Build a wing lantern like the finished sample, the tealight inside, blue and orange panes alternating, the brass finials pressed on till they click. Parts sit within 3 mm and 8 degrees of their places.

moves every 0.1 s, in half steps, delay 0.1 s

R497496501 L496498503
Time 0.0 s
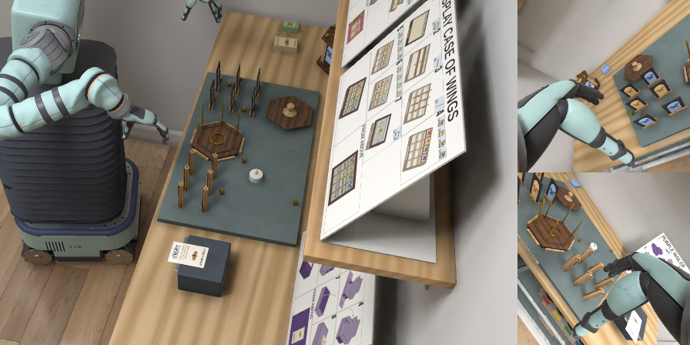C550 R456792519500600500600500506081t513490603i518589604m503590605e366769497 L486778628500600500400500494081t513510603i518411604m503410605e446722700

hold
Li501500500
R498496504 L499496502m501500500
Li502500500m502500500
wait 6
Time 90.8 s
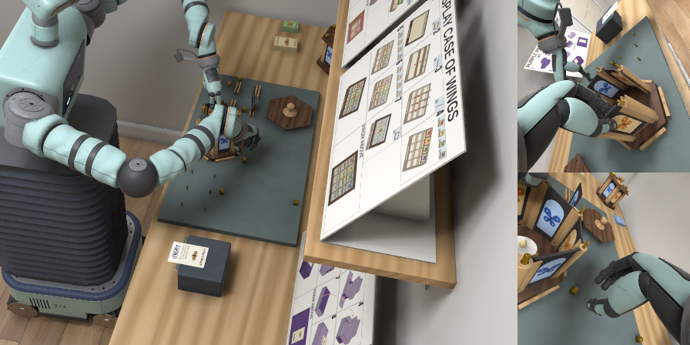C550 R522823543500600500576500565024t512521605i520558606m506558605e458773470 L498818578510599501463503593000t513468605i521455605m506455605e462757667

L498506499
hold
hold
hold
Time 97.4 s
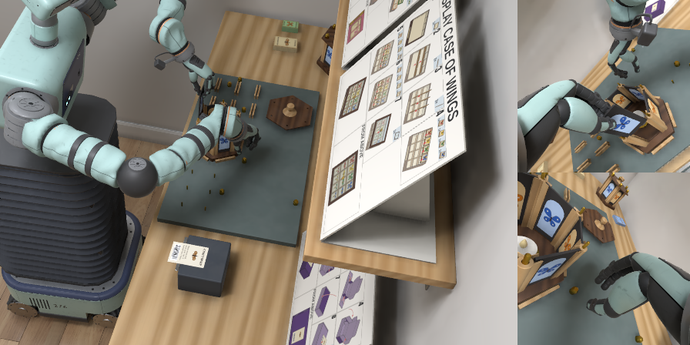C550 R522823543500600500576500565024t512521605i520558606m506558605e458773470 L490798570501600497402502519000t512466605i520453605m505454606e465735648

L496510491513500497500
L495526484518500496500
L495544484513502496500
L497558494
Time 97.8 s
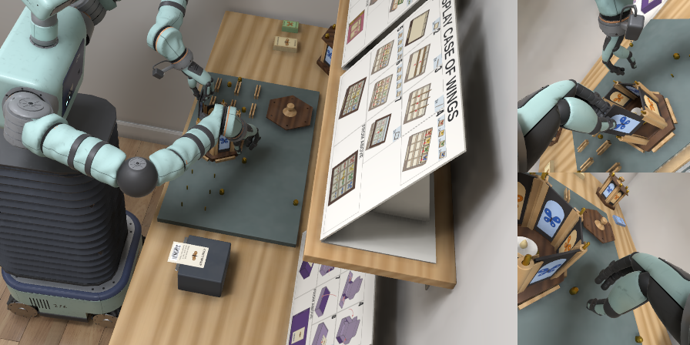C550 R521823543500600500576500565024t512521605i520558606m506558605e458773470 L489804568504600507402502520000t512466605i520454605m505454606e468736640

L497560501503500499500
L496556503
L497542501
L497526501
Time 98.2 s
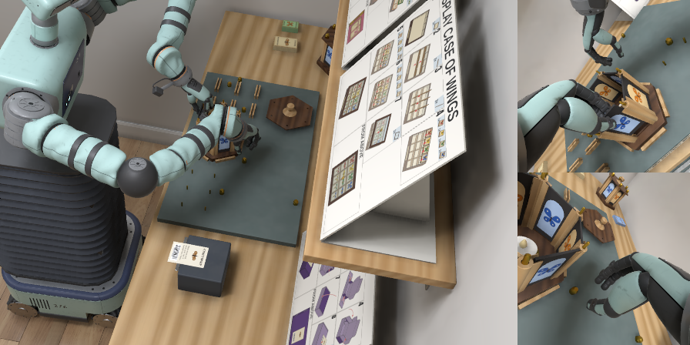C550 R522823543500600500576500565024t512521605i520558606m506558605e458773470 L489816568504600509402502520000t512466605i520454605m505454606e471742637

L497514501
L497506501
hold
hold
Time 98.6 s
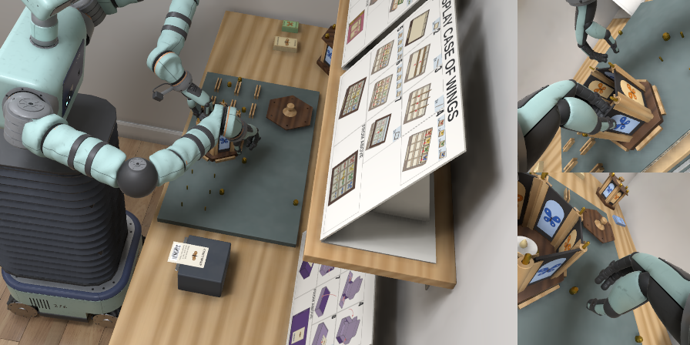C550 R522823543500600500576500565024t512521605i520558606m506558605e458773470 L489819568504600508402502520000t512466605i520454605m505454606e472745637

hold
L497498501t500498499i500501500m500501499
L497500501t499500500i500501500m500501500
Lt500501500i500499500m500499500
L500494500t500502500i500498500m500498500
L504478502t501502500i500497500m500497500
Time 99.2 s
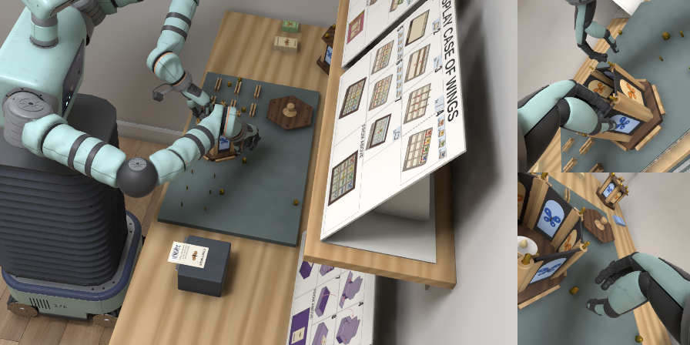C550 R521823543500600500576500565024t512521605i520558606m506558605e458773470 L489819568504600508402502520002t512467605i520453605m505453606e473745637

L512460508498498499500t500503500i500496500m500497500
L543444522497492501500t500509500i500492500m500492500
L576438537497486501500t500514499i500487500m500488500
L599458549496484503500t501515499i500486500m500487499
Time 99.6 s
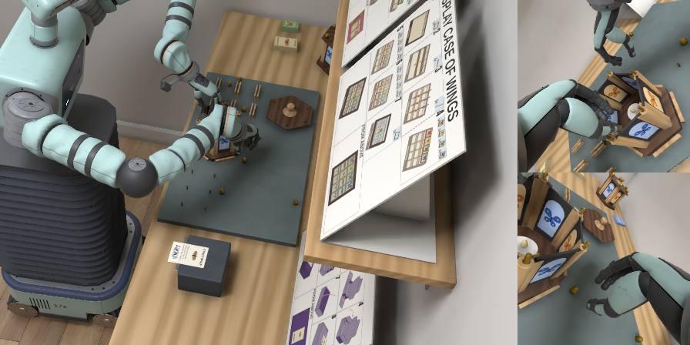C550 R521823543500600500576500565024t512521605i520558606m506558605e458773470 L496810571503600507401502516014t512473605i520447605m505447606e470741641

L612482553495482502500t501510499i500492500e494516533
L617494556496482500500t500504500
L619498557496482498500t500501500
L617512556496480498500
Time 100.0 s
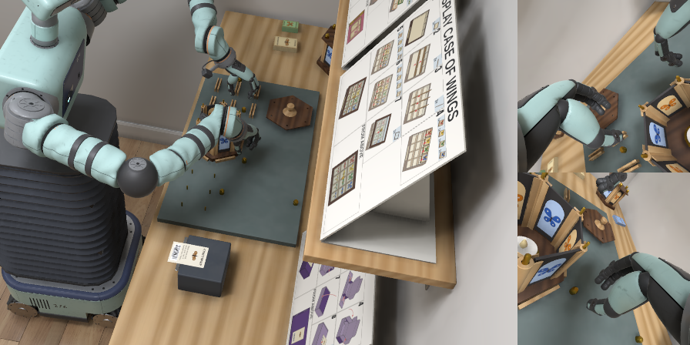C550 R522823543500600500576500565024t512521605i520558606m506558605e458773470 L525807584500600504400500501036t513485605i520436605m505436605e469745649

L615532555496480498500
L615560555496482498500
L610582553496482498500
L583572541496486498500
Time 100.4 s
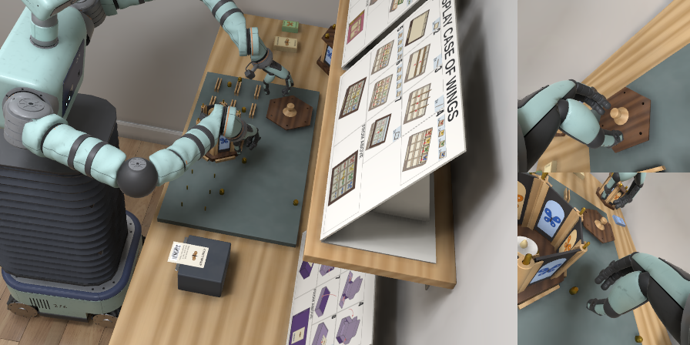C550 R522823543500600500576500565024t512521605i520558606m506558605e458773470 L550819596498600501401498486036t513485605i520436605m505436605e474758644

L551550527497492496500
L523526512500496496500
L504510502
hold
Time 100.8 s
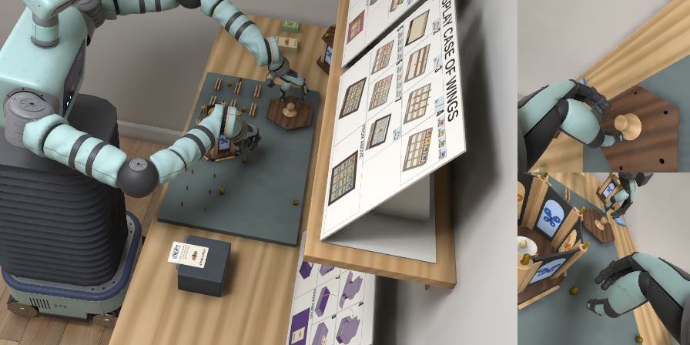C550 R522823543500600500576500565024t512521605i520558606m506558605e458773470 L558826600499600500402499482036t513485605i520436605m505436605e476765640

hold
hold
L499504497t500497500i500503500m500502500
L498512495t500495500i500505500m500505500
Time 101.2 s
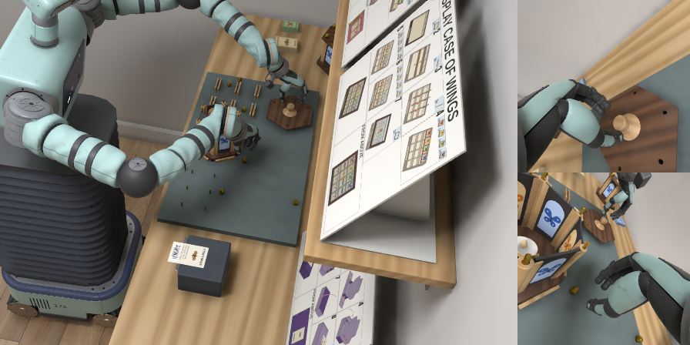C550 R522823543500600500576500565024t512521605i520558606m506558605e458773470 L558827600500600500402500482036t513485605i520437605m505436605e476765640

L497518496t500495500i500505500
L496522498t500495500i500505500m500505500
L498518499t500496500i500505500m500505500e502512488
L498510499t500496500i500506500m500505500e502506488
